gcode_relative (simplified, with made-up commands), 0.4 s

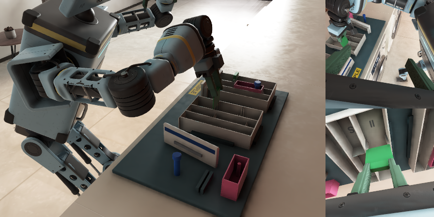R 577 -183 123, 33 -10 -94, 42 91 5, 35. L 374 90 341, -7 -84 -54, -95 21 -21, 110. Base. Camera 487 -1032 593, -9 84 -54, 100 8 -3

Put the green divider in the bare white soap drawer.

T1 G91 G1 X1.6 Y3.6 Z-4.0 A-2.2 B0.7 C0.0 S29.8
